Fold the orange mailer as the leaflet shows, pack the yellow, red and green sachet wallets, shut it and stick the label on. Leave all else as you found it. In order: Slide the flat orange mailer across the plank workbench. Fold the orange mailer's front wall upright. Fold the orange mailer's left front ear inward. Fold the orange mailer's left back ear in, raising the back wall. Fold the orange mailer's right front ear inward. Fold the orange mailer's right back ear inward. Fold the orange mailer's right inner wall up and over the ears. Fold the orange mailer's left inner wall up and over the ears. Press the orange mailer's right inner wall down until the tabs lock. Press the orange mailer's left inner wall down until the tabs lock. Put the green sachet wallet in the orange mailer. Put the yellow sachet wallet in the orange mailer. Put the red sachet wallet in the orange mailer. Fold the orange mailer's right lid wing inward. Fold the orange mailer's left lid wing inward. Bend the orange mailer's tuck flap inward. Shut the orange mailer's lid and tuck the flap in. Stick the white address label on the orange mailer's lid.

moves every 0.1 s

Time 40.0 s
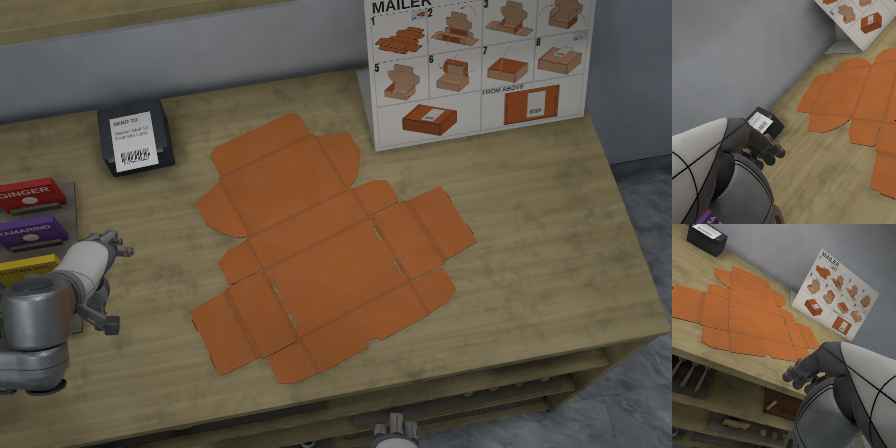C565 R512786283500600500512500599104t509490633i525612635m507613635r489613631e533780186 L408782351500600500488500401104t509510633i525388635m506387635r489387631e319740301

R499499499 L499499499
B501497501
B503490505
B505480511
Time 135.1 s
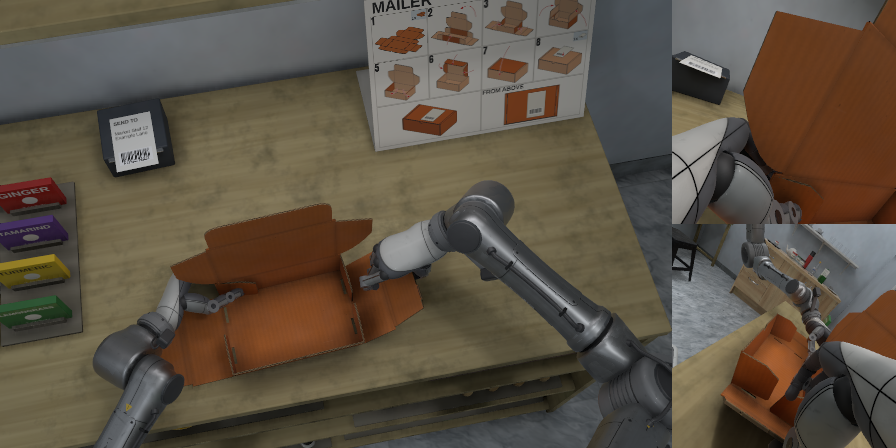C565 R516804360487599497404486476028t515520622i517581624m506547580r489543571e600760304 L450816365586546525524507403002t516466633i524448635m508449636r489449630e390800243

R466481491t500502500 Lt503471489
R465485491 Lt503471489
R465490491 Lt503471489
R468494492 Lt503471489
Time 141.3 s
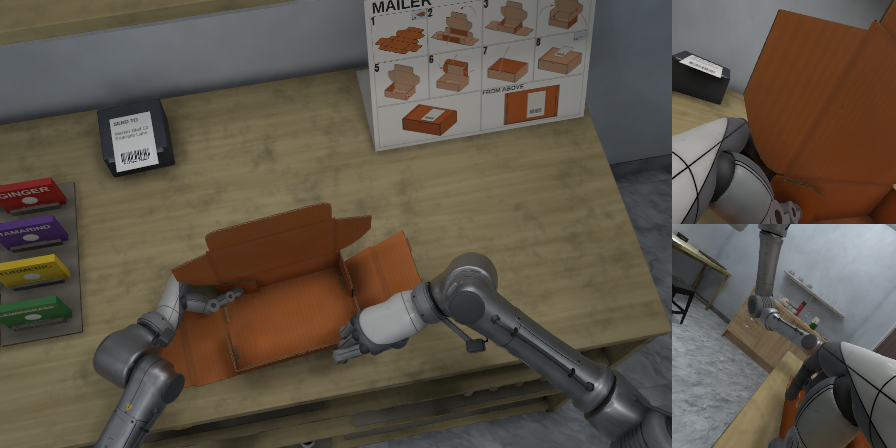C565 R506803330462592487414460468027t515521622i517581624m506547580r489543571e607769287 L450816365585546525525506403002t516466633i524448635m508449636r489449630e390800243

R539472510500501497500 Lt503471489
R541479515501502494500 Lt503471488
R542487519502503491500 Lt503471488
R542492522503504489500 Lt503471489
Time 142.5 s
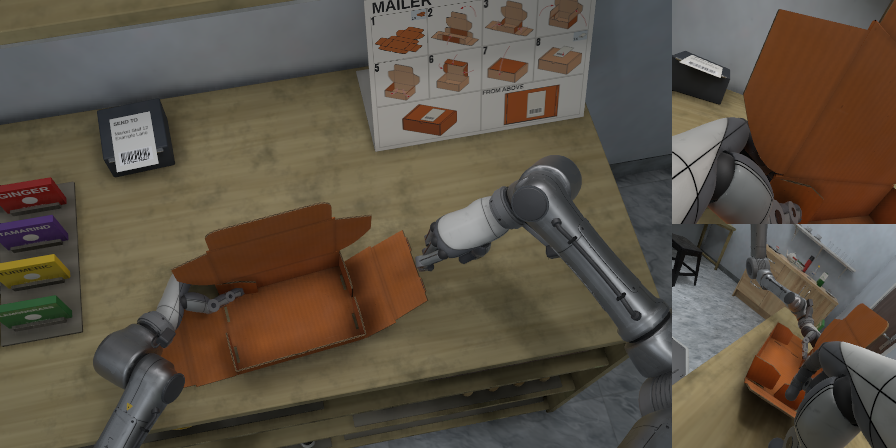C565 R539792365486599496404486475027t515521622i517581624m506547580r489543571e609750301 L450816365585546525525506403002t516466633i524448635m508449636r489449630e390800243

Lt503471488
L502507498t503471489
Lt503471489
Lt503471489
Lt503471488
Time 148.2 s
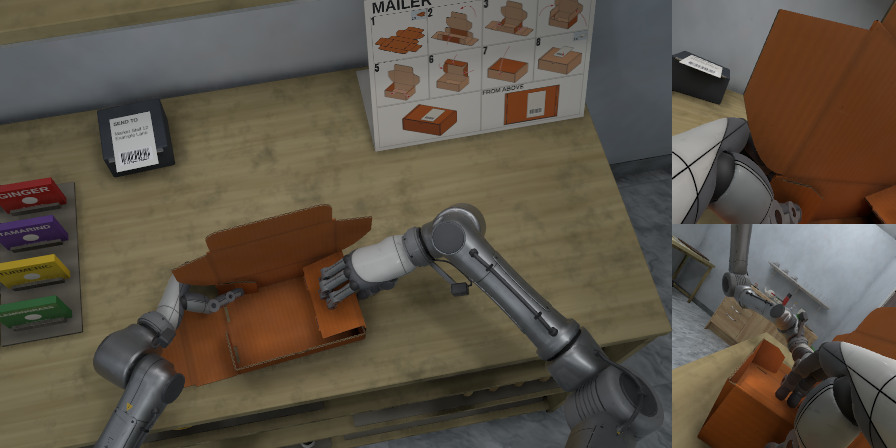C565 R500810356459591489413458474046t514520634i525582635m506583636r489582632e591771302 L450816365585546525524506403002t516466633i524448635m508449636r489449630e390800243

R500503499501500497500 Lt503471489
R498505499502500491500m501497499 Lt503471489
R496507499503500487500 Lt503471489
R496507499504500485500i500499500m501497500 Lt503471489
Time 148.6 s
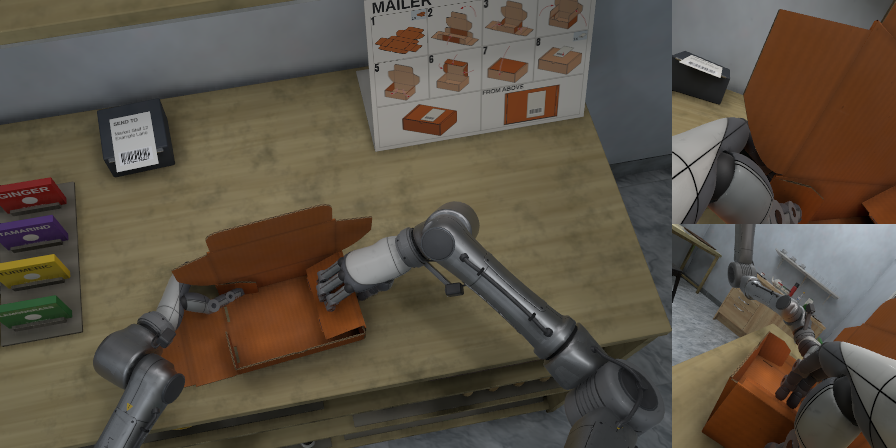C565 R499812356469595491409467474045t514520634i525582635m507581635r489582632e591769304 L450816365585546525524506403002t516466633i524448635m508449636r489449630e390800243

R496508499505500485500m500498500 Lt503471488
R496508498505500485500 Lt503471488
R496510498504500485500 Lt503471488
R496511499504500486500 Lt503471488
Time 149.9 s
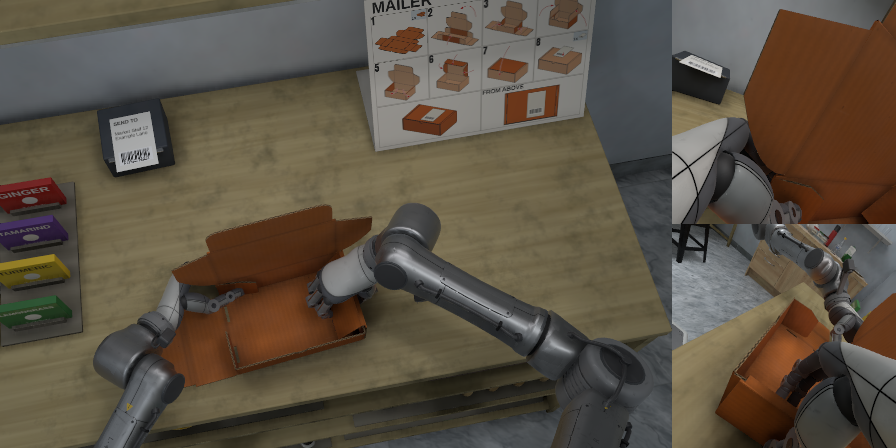C565 R499818356499600501404500472041t514524634i525581635m507581635r489578632e588766309 L450816365585546525524506403002t516466633i524448635m508449636r489449630e390800243

R503502501t500505499i500496500m499498500r500498499 Lt503471489
R503502501t500505499r500498499 Lt503471488
R503502501t500505499i500495500m500497500r500497499 Lt503471488
R503501501t500504499i500496499r500498500 Lt503471488
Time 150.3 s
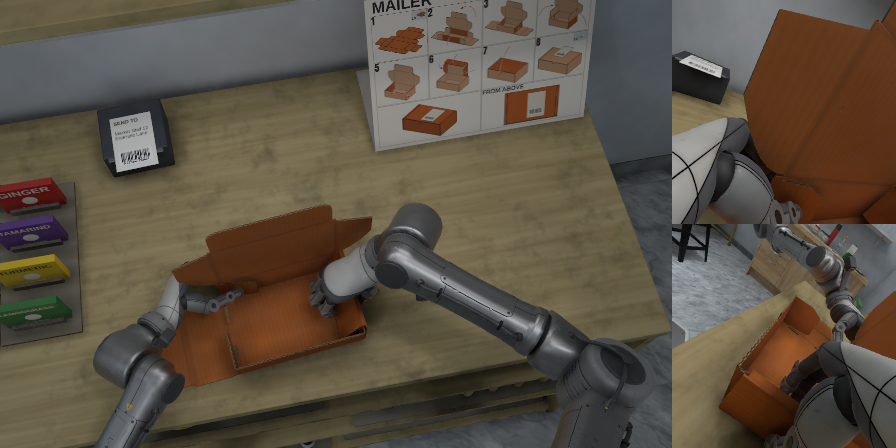C565 R499819356500600501404500472036t515528633i525579636m506580635r489577631e588766309 L450816365585546525524506403002t516466633i524448635m508449636r489449630e390800243

R503501502t499503499i500496499m500496499 Lt503471489
R503502502t499503500i500496499r500497499 Lt503471489
R504501502t499501500 Lt503471489
R504501501t500502500m500498500r500499500 Lt503471488
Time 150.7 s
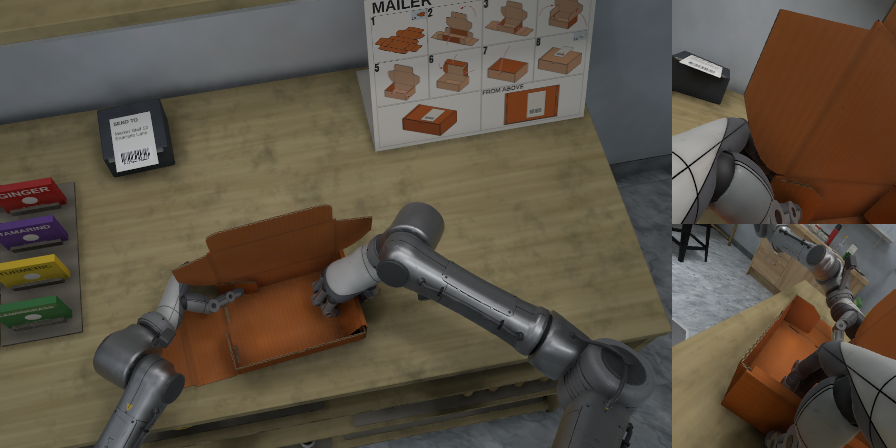C565 R500819357500600501404500472031t515531633i525578635m507578635r489576631e588766309 L450816365585546525524506403002t516466633i524448635m508449636r489449630e390800243

R504501501t500502500i500496500m500497500r500499500 Lt503471488
R504502501t500502500 Lt503471488
Rt499501500 Lt503471489
R503501501t499501499i499496499 Lt503471489
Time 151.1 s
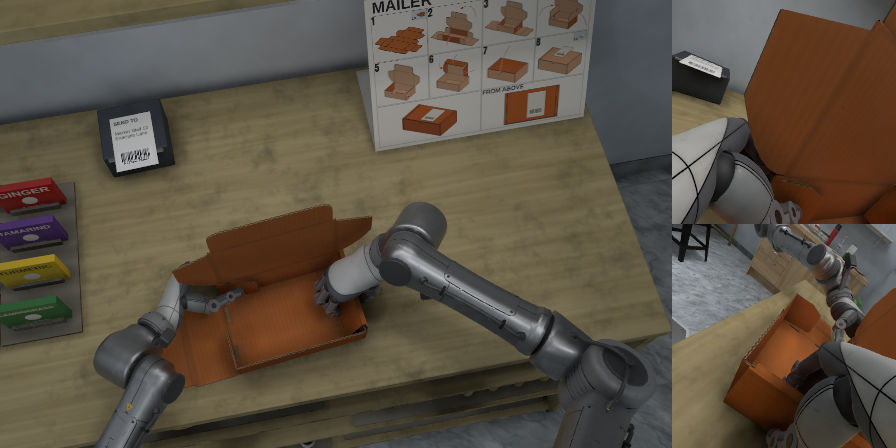C565 R501819357500600501404500472029t516533633i525578636m507578635r489577631e588765309 L450816365585546525525506403002t516466633i524448635m508449636r489449630e390800243

Rt499502499i499495499 Lt503471489
Rt499503499i499494499m500496499 Lt503471489
Rt499503499 Lt503471488
Rt500505499i500492499m500495499 Lt503471488
Rt500505499r500498499 Lt503471488
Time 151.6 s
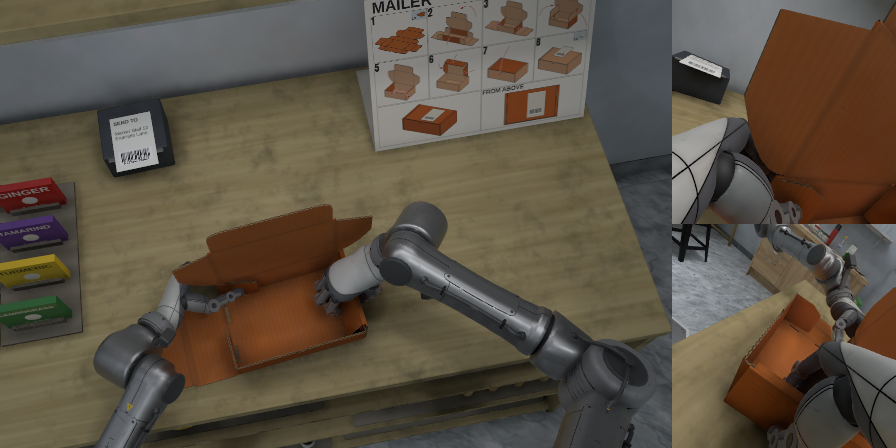C565 R501820357500600501404500472025t516536632i525577635m507578635r489577631e589765309 L450816365585546525525506403002t516466633i524448635m508449636r489449630e390800243

Rt500506499i499491498m500494499r500497499 Lt503471489
Rt500507499i499490498m500493499 Lt503471489
R502503500t500508498i499489498r500498500 Lt503471489
R502506500t500510497i499489498m499493498 Lt503471488
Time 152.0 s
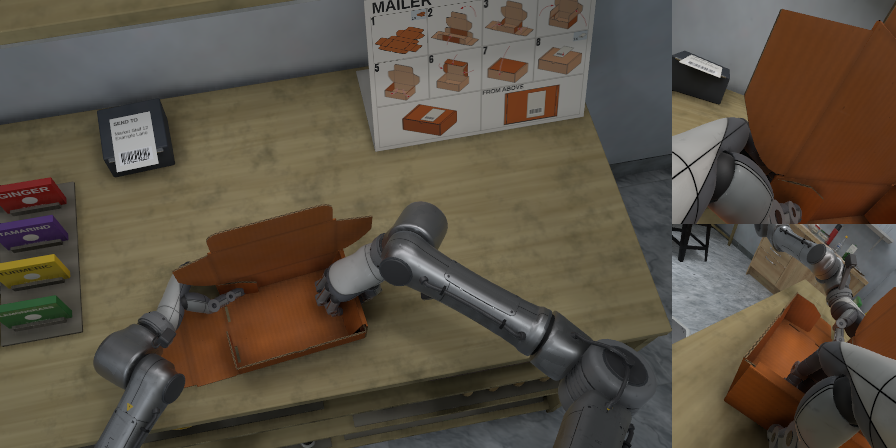C565 R501820357500600501404500472023t516537632i525576635m507576636r489576631e588766309 L450816365585546525525506403002t516466633i524448635m508449636r489449630e390800243

R502508500t500511497i499489498m499493498r500498500 Lt503471488
Rt500512496i499489497r500497500 Lt503471489
R501504500t500513496i499489497 Lt503471489
R501501500t500514495i499489497 Lt503471489
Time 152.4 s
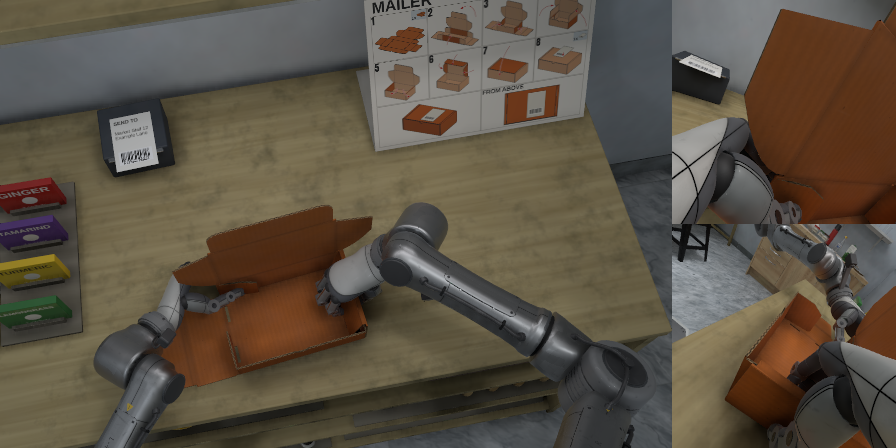C565 R501820357500600501404500472021t517537632i525574635m506574635r489574631e588766309 L450816365585546525525506403002t516466633i524448635m508449636r489449630e390800243

R502499500t500515495m500494499r500497499 Lt503471489
Rt501517494i499487497m500493498 Lt503471488
Rt501518494m500492498r500496499 Lt503471488
R501500500t501519493i498485496m500491498 Lt503471488
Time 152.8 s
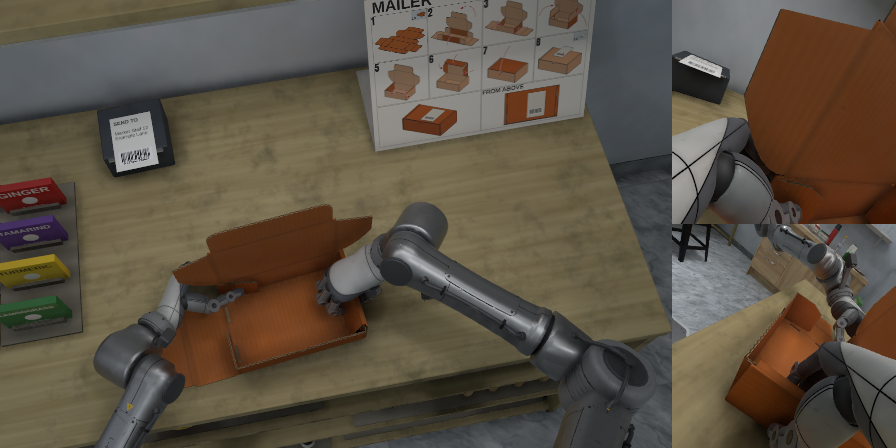C565 R502820357500600501404500472020t517538632i525574635m506574635r489574631e589766309 L450816365585546525525506403002t516466633i524448635m508449636r489449630e390800243

Rt501520493i498484496 Lt503471488
R501501500t501521491i498484495m500490497 Lt503471489
R500503500501500498500t501522491i499483495 Lt503471489
R500505500501500496500t501523490r500496499 Lt503471489
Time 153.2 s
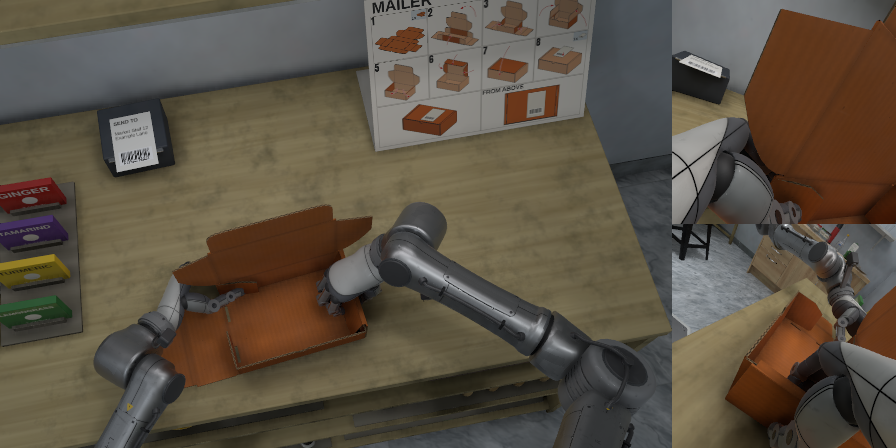C565 R502820357501600501404501472018t517538632i525572635m507573635r489573631e588766309 L450816365585546525525506403002t516466633i524448635m508449636r489449630e390800243

R500507500501501495500t501524490i498483495m499490497 Lt503471489
R500509500501501495500t501525489i498482495 Lt503471489
R500510499501500495500t501525489 Lt503471489
R500511500t502525489 Lt503472489
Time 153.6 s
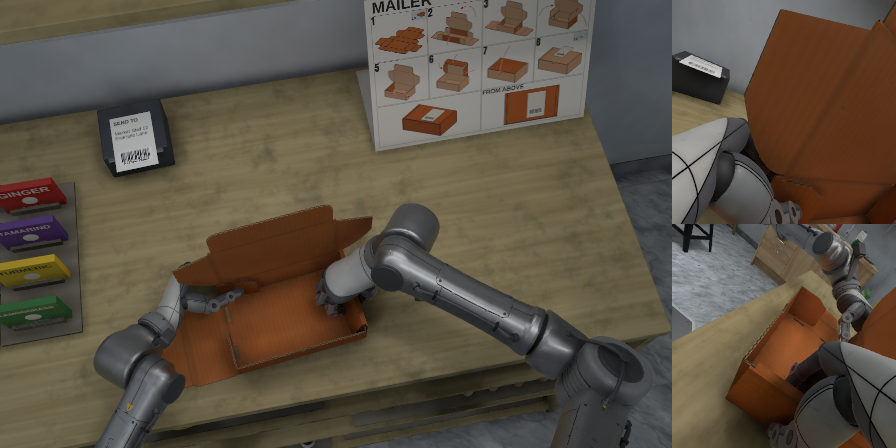C565 R501821357507600503404507472017t517538632i525571635m506571634r489571630e587765310 L450816365585546525525506403002t516466633i524448635m508448636r489449630e390800243

R501511500t502525489r500497500 Lt503472489
Rt502526489 Lt503472489
Rt502526489 Lt503472489
R501511500500500498500t502526489r500497499 Lt503472489
Rt502526489 Lt503472489
Rt502526489 Lt503472489
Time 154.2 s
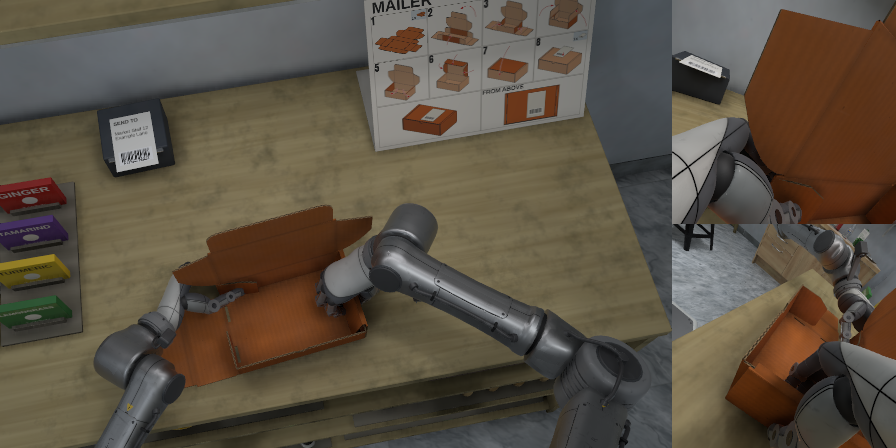C565 R501821357507600503404508472016t517538632i525570635m506571634r489570630e587765310 L450816365585546525525506403002t516466633i524448635m508448636r489449630e390800243

Rt502526489 Lt503472489
Rt502526489 Lt503472489
Rt502526489 L501508499498501500500t503472489
Rt502526489 L500508500495501499500t503472489
Rt502526489 L500507501494500499500t503472489
Rt502526489 Lt503471489
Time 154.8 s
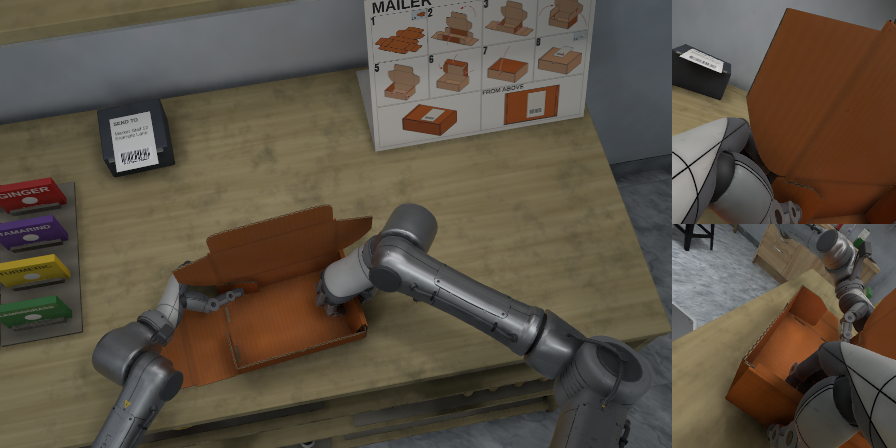C565 R501821357507600503404508472016t517538632i525570635m506571634r489570630e587765310 L450816365586545522524501403002t516466633i524448635m508448636r488448630e390799244

Rt502526489 Lt503471489
Rt502526489 Lt503471489
Rt502526489 Lt503471489i496517492
Rt502526489 Lt503471489
Rt502526489 Lt503471488
Rt502526489 Lt503471488
Rt502526489 Lt503471488
R501508500t501514496i499492498m500496499r500499500 Lt503471488
R499503501t500499500i500499500m500499500r500499500 Lt503471488
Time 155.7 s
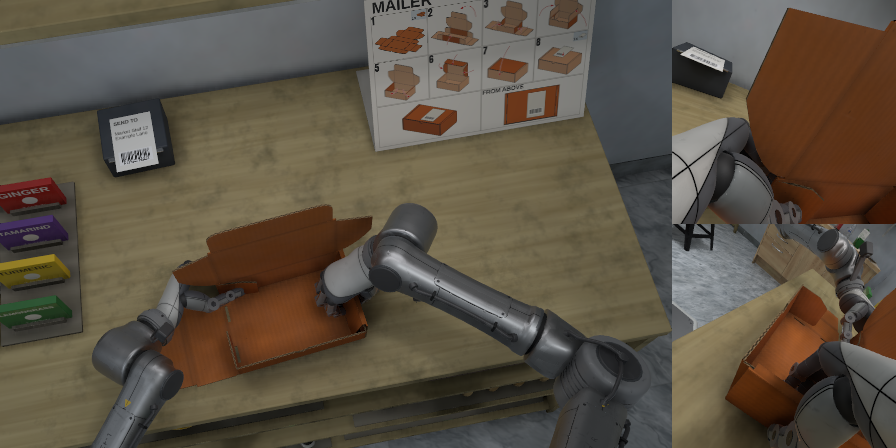C565 R501820357508600503404508472018t516537633i525570635m507571634r489571631e587765311 L450816365586545522524501403002t516467633i524449635m508449636r488448630e390799245

R498500501499500500500i500501500m500501500r500501500 Lt503471488
R497499500499500503500 Lt503471488i496516492
R497498498499500505500t500502499i500501500m500501500r500501500 Lt503471488i496517491
R496496497499499506500t500502499i500501500m500501500r500502500 L501507498t503471488
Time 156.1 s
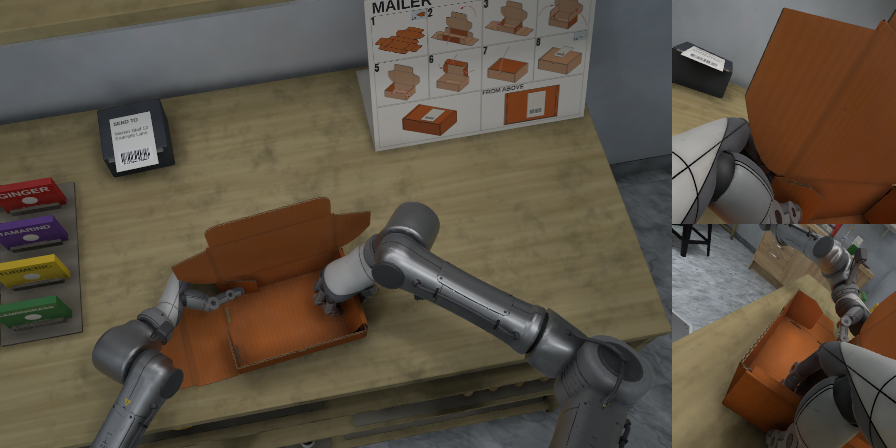C565 R500820357504600501404504472024t516532633i526572635m507573634r489572631e587765310 L450816365586545522525500403002t516467633i525448635m508449636r489449630e390800244

R495495496498499506500t500499499i500505500m500505500r500505500 Lt503471488
R496494497498500505500t499492500i500510500m500510500r500509500 Lt503471489
R496492498499500505500t498491500i499512500m500509501 Lt503472489
R497492498499500504500t499491500i499509500r500505501 Lt503472489
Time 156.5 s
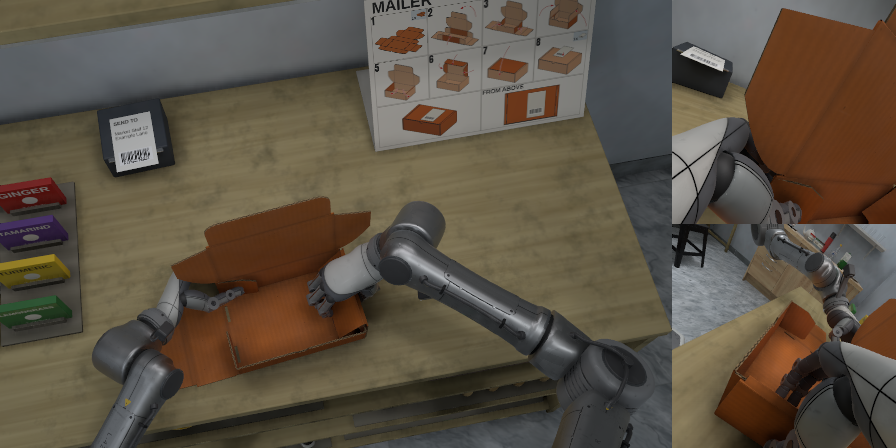C565 R498817356495600499404495472046t514521634i525584635m507583635r489580631e588766309 L450816365586545522525500403002t516466633i524448635m508448636r489449630e390800244

R499493499499500504500t499494500i499504500 Lt503472489
R501493500499500504500t500498500i500498500m500501500 Lt503472489
R501494500499500503500t500502501 Lt503472489
R500497500499500502500i500496501 Lt503472489
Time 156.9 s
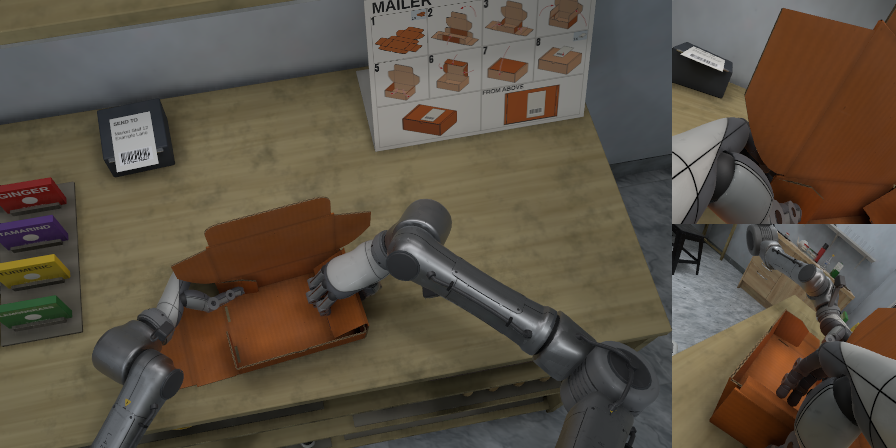C565 R498814356490600498405490472049t513519634i525584635m507585635r489582632e589766308 L450816365586545522525500403002t516466633i524448635m508448636r489449630e390800244

Rt500506500i500498500m500498500r500498500 Lt503472489
Rt500507499i500498500m500497500 Lt503472489
R500500499t500508499i500496500m500496500r500497500 Lt503472489
Rt500508499i500495500r500497500 Lt503472489
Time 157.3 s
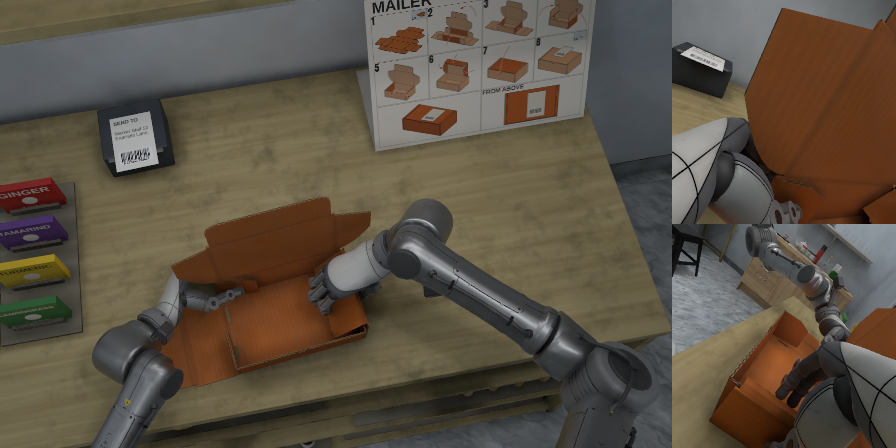C565 R498814356490599498405490472045t514521634i525583635m507583635r489580632e589766308 L450816365586546522525500403002t516466633i524448635m508449636r489449630e390800244

Rt500510498i500495499m500496499 Lt503472489
Rt500511498i500495499m500496499r500497500 Lt503472489
Rt500511498i499495499m500496499 Lt503472489
Rt500508499i500497500r500498500 Lt503472489
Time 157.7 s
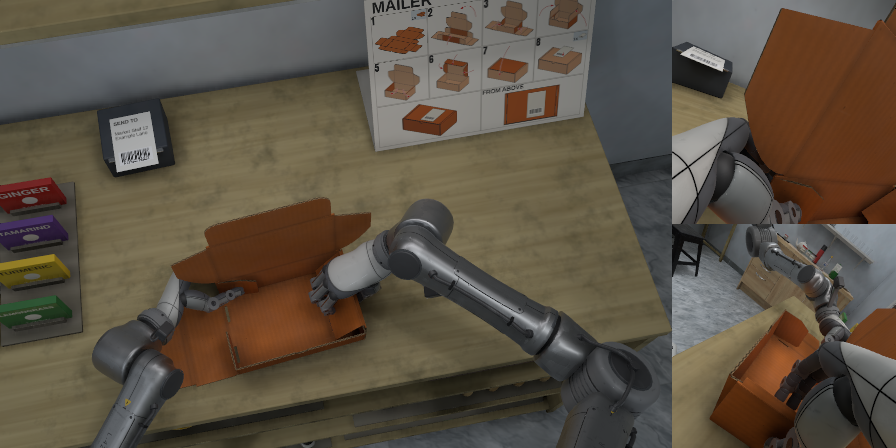C565 R499815356490599498405490472036t514525634i525577635m507578634r489576632e589766308 L450816365586546522525500403002t516466633i524448635m508449636r489449630e390799244

R499499500500500501500t500511498i500496500m500497500 Lt503472489
R500496500498500505500t500514497i500495499 Lt503472489
R502493501497500509500t500517497i499493499m500496500r500498500 Lt503472489
R503491501497500511500t500518496i499493499m500496499r500497500 Lt503472489m497511494
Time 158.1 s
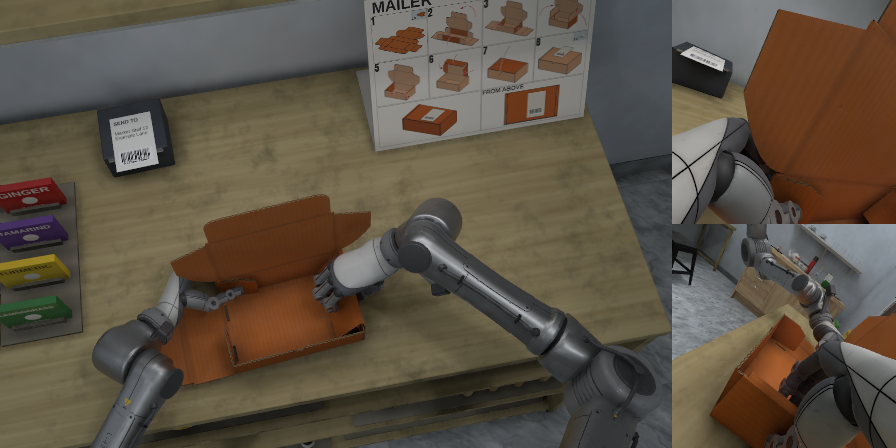C565 R499813356481598495406481472029t515529634i524574635m507574635r489574632e590766307 L450816365586546522525500403002t516466633i524448635m508448636r489449630e390799244

R503491501497500511500t500517496i499493499m500496499r500497500 Lt503472489
R503492502497500511500t500517495i500492498m500495499r500497500 Lt502472489i495519491
R503492502497500511500t499516496i500491498r500497500 Lt502473489i495520490
R503492502497500511500t499516495i499490497m500496499r500497500e501502497 Lt502474490i494522490
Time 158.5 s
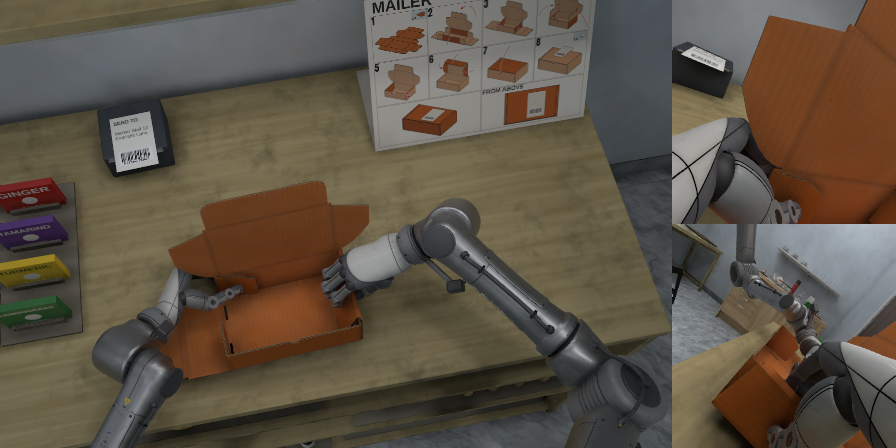C565 R500810357466594491410465474019t516536633i525572635m507570634r489570632e592768304 L450816366586546522525500403002t516465632i525446636m509448636r489449630e390799244

R504492501497500511500t499516495i499489497m500495499 Lt502474490m496512493
R505492502497500511500t499517494i499488497m500494499r500498500 Lt502474490
R505493502497499511500t498517494i499487496 Lt503473489i494520491m497511494
R505493502497499511500t498518494i499486496m499493498r500498500 Lt503472489m497510494
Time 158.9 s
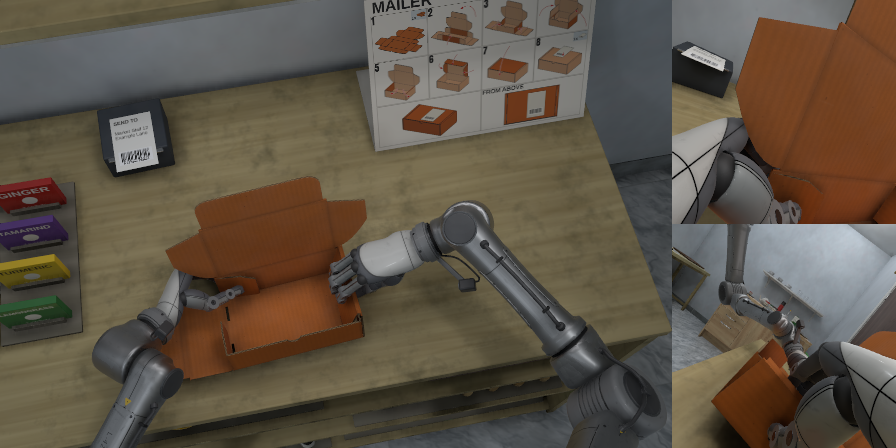C565 R502807358452587487417450475017t517538632i525571635m507570635r489569632e592770302 L450816366586545522525500403001t516465633i526446636m506449636r489450629e390799244

R504496501497500509500t498519493i498484495m499492496r500495498 Lt503472489m498510494
R503501501499500502500t498520493i498483495m500491496r500494498 Lt503472489m500510494
R501505500502500495500t498521492i498482494m500490496 Lt503472489
R499506500503500490500t497522492i499482494m500490496 Lt503472489
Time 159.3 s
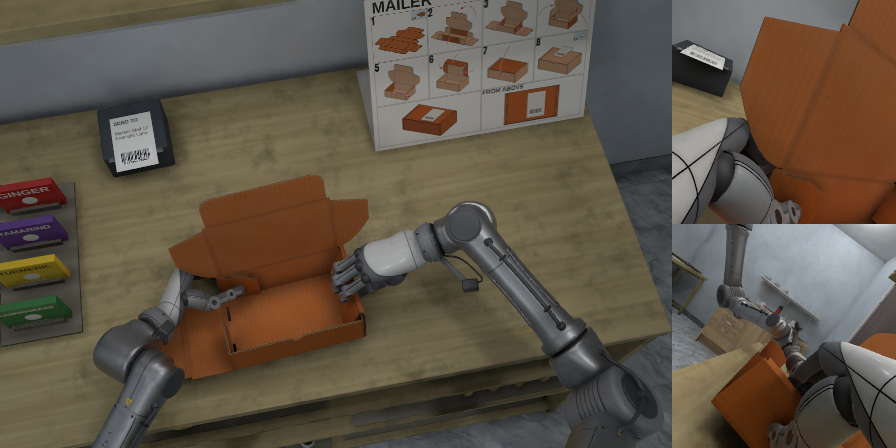C565 R502809358453587487417451475015t517537633i524570635m507568635r489567631e592771301 L451816366586546522525500403002t516466633i526446636m508449636r489450629e390800244

R498507499504500487500t498524491i499482494m499490496 Lt503472489
R497508498505500485500t498527489i498483494 Lt503472489i494519491
R496509498505500484500t498528488m500491496 Lt503472489
R495511499505500483500t498528488i498486495m500492497 Lt503472489
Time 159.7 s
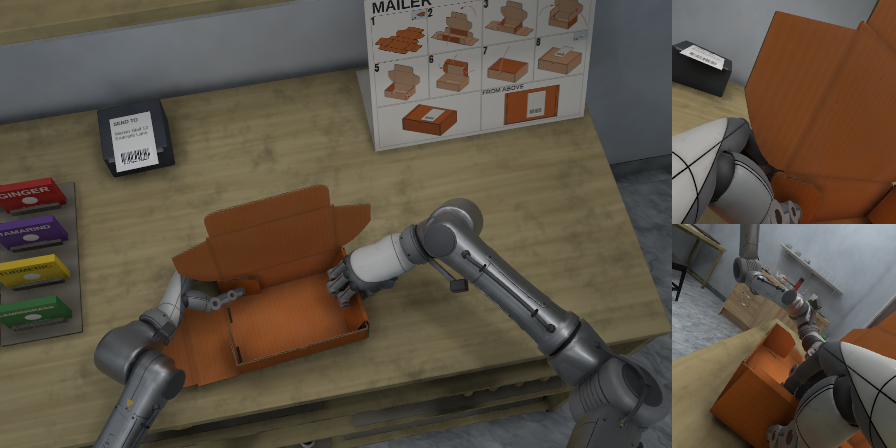C565 R502813358473596493408472472014t516536633i525566634m507566633r489566631e592768304 L451816365586546522525500403002t516466633i525447635m508449636r489450629e390800244

R494513499505501482500t497528489i498488496m500493498 Lt503472488m497511493
R494514499505501482500t497527490i499490497r500498500 Lt503472488
R495515498504500484500t496525490i499491497m500495499 Lt504471489
R496515499502500490500t503526490i499490497 Lt503472489m499511494
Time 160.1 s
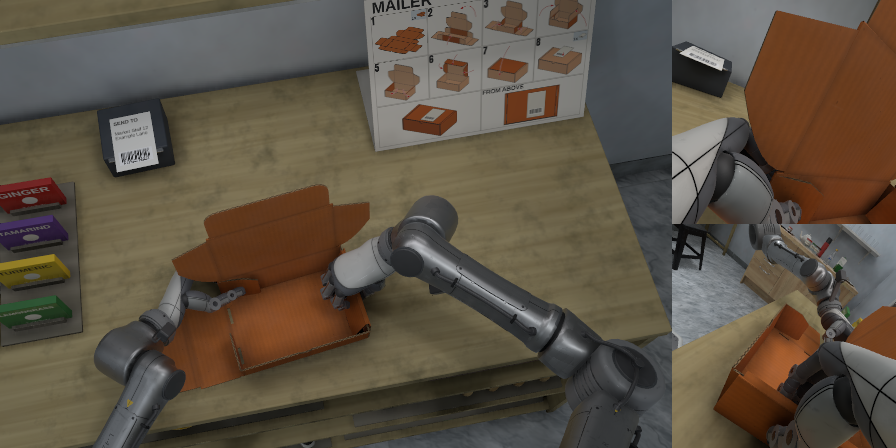C565 R502815358494600499404494472013t516536634i525565634m507565633r489566631e590764309 L451816365586546522525501403002t516465633i525447636m505449635r489450629e390799245

Rt503525491r500497499 Lt503472489
Rt503527490i498490497 Lt503472489
Rt503528489r500497499 Lt503472488m497512493
Rt503528489 Lt502481494i497512495m497508495
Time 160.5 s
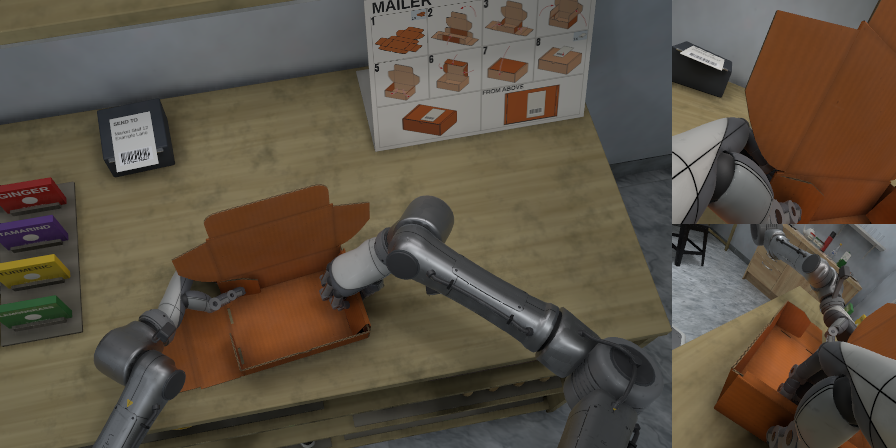C565 R502815358497600500404497472014t516535633i525565634m507565633r489565631e589763310 L451816365586546522525501403002t516466633i525447635m508449636r489450629e390799245

Rt503528489 Lt500495499i499503499m500502499
Rt503528489i498489496 Lt500501500i499500500m503500500r500499500
Rt503528489 Li499499500m502499500
Rt503528489m499494499 Lt500501500i500499500r500498500
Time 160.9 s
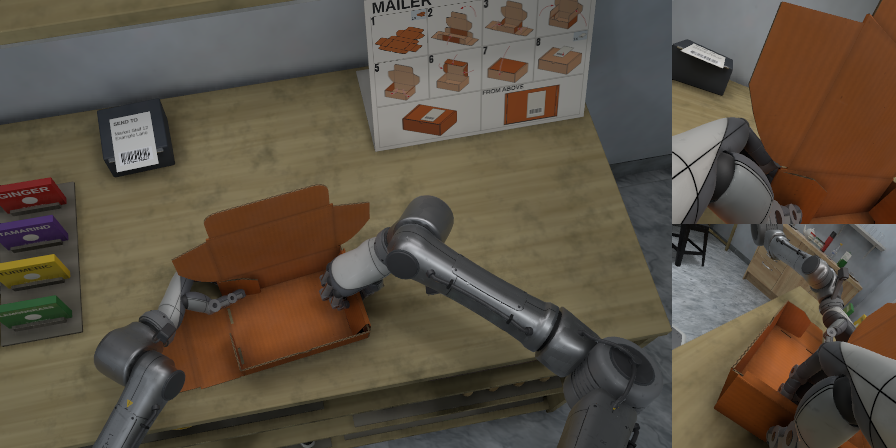C565 R502815358497600500404497472014t516535633i524565633m507565633r489565631e590763310 L451817365586546522524500403005t516468633i525446636m509447636r489449629e390800244

Rt503529488 Li501496501m500499500r500498500
Rt503529488 Lt500503499i500496499m500497499r500496500
Rt503529489 Lt499506500i500491498m500490499r500491501
Rt503529488 Lt498510501i499488498m499487500r500485501
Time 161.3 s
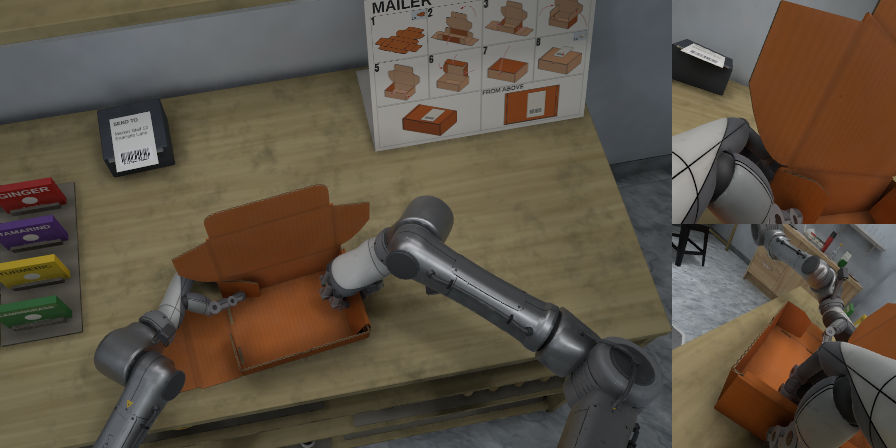C565 R502815358497600500404497472014t516535633i524564633m506565633r489565631e590763309 L451818365586546522524500403016t515473633i525440634m509440635r489442630e390800244

Rt503529489 Lt498513501i500483500m499484500r500483502
Rt503529489 Lt498515500i500484501m498484500r500489501
Rt503529489 Lt497516499i501486501m499485500r500485501
Rt503528489 Lt498514499i500490501m499489500r500488500
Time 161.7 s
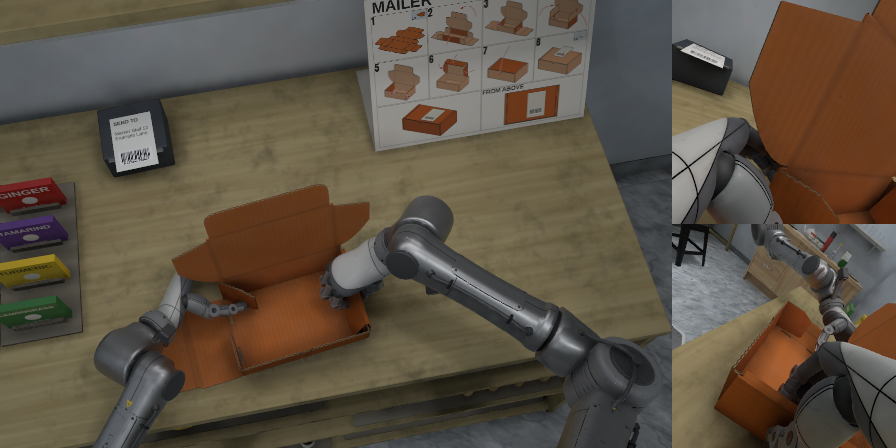C565 R502815358497600500404497472014t516535633i524564633m506565633r489565631e590763309 L451817365586546522524500403055t512491633i525420635m507420635r488422632e390799244

Rt503528490 Lt500503500r500490500
Rt503528490 L501499499t501496501
Rt503528490 L504495496t501494501
Rt503528490i499490497m500495499 L506492494t501495501
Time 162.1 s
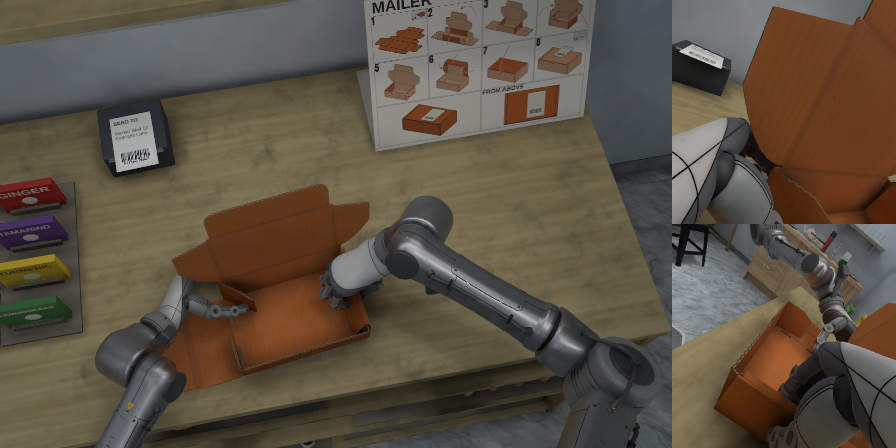C565 R502815358497600500404497472014t516535634i524564633m506565633r489565631e590763309 L452816364586546522524500403058t512491634i525417636m507417635r488416631e391800244

R499512499t503528490 L504495495500501501500
Rt503527490 L501498496t500499500
Rt503527490 L498500497499502500500
Rt503526490 L497500496499503500500
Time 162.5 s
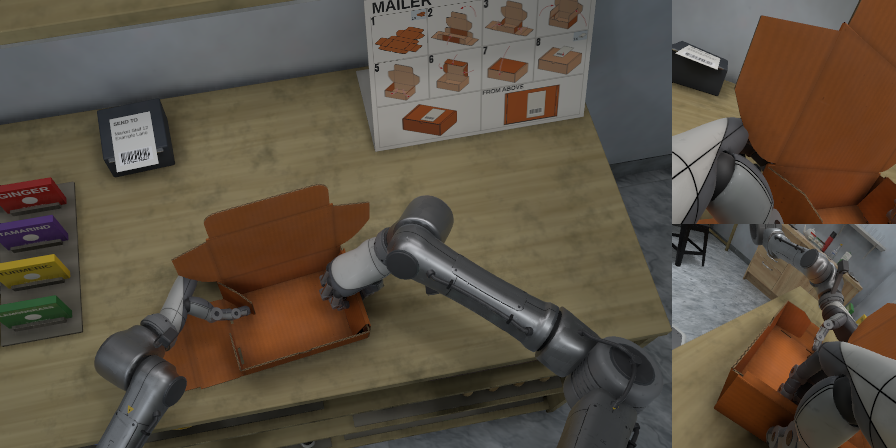C565 R502815358497600500404497472014t516535634i524565633m507565633r489565631e590763309 L452815362586547520523500403056t512489634i525417636m507417635r488416631e390800243

Rt503526490 L497499496499503500500
Rt503526490 L496499496499503500500
Rt503527490 L495499496500504500500
Rt503527490 L494499495500504500500
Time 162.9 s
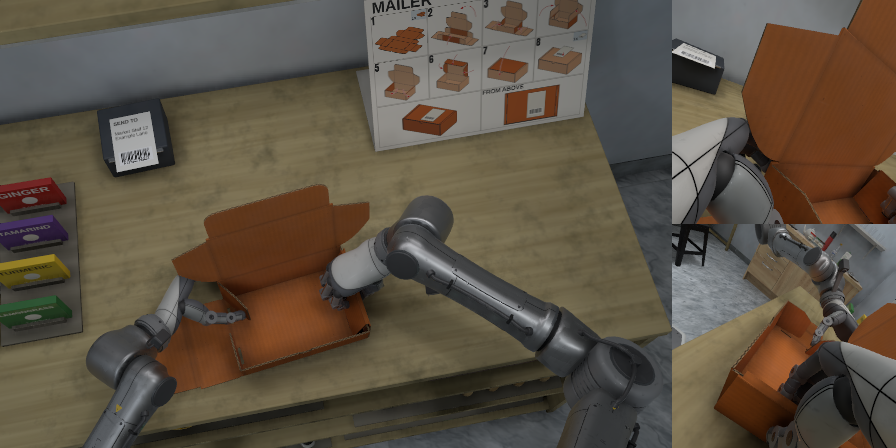C565 R502815358497600500404497472014t516535634i524565633m507565633r489565631e590763309 L451815360587547516518499402056t512489634i525417636m507417635r488416631e385797243

Rt503527490 L491499495499504500500
Rt503527490 L488499495499503500500
Rt503527490 L485499496499502502500t500499500
Rt503527490 L483499496499502506500t500498500
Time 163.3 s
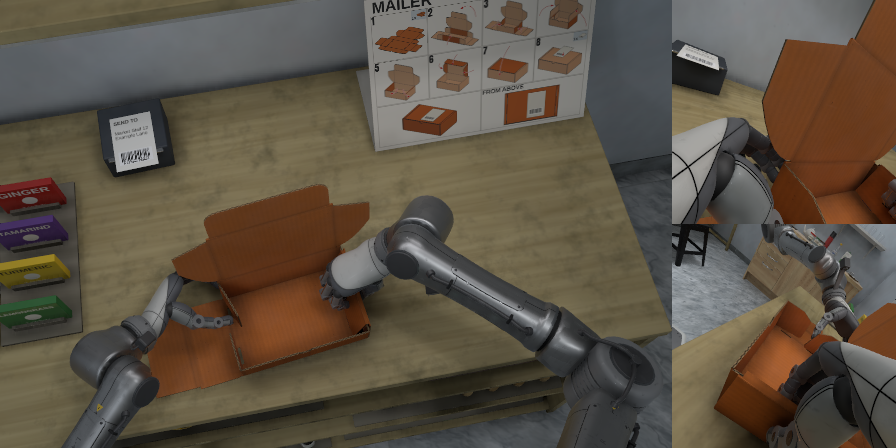C565 R502815358497600500404497472014t516535634i524565633m507565633r489565631e590763309 L446814358586549511514499401056t512489634i525417636m507417635r488416631e378794243

Rt503527490 L483498499498501510500t500497500
Rt503527490 L481498498498500511500
Rt503527490 L478498488t500497500
Rt503527490 L479498480501498499500t500497500
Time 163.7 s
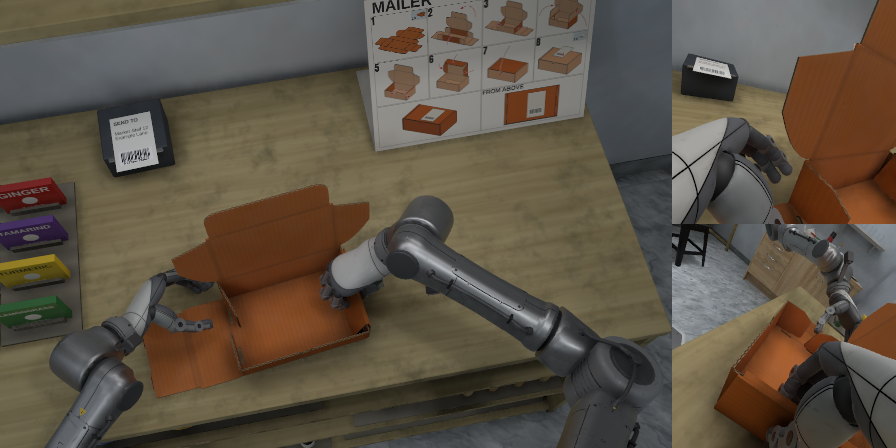C565 R502815358497600500404497472014t516535634i524565633m507565633r489565631e590763309 L437814354580559511514499401053t513486634i525417636m507417635r488416631e372790241

Rt503527490 L489500482502496492500t501497500
Rt503527490 L501502488503495487500t500497500
Rt503527490 L507503493503495486500
Rt503527490 L509503494504494486500
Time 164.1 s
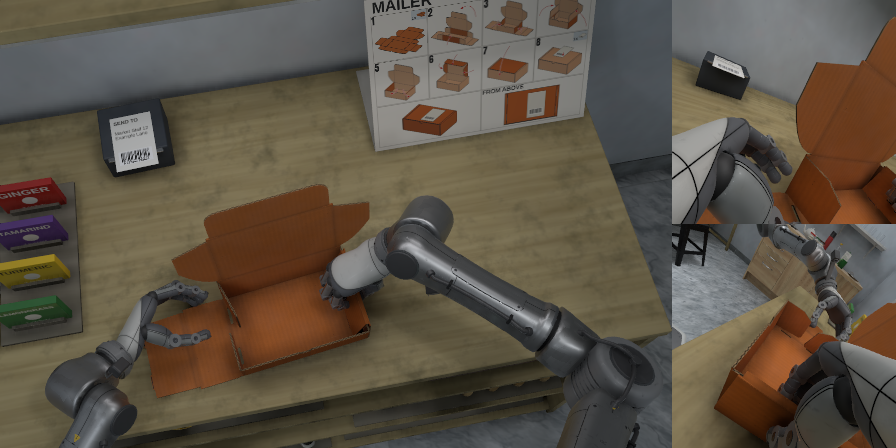C565 R502815358497600500404497472014t516535634i524565633m507565633r489565631e590763309 L437813350587546518520500402050t513483634i525417636m507417635r488416631e373794231

Rt503527490 L509504493504494487500
Rt503527490 L508504494503495488500
Rt503527490 L504502497501497493500
Rt503527490
